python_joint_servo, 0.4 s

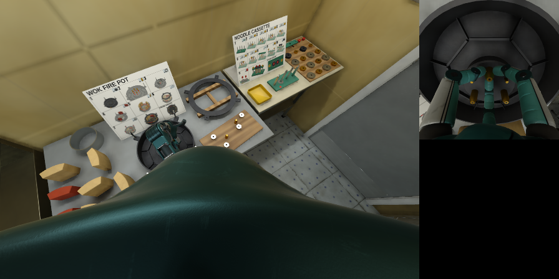R joints -36 7 104 -23 -77 -146, 420 194 58, 1 -1 -100, -100 -1 -1, 16, tips 0 -16 151, 15 9 151, -14 8 151. Torso joints 730. Base. Camera 89 -1 802, 41 -1 -91, -2 -100 0
arm.servo_j([-0.633, 0.119, 1.807, -0.410, -1.349, -2.549])
arm.gripper.move(0.016)
arm.move_thumb(0.000, -0.016, 0.151)
arm.move_index(0.015, 0.009, 0.151)
arm.move_middle(-0.014, 0.008, 0.151)
torso.move(0.730)
base.move(0.000, 0.000, 0.000)

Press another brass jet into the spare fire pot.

arm.servo_j([-0.624, 0.148, 1.915, -0.406, -1.478, -2.596])
arm.gripper.move(0.023)
arm.move_thumb(0.000, -0.020, 0.151)
arm.move_index(0.018, 0.011, 0.151)
arm.move_middle(-0.017, 0.010, 0.151)
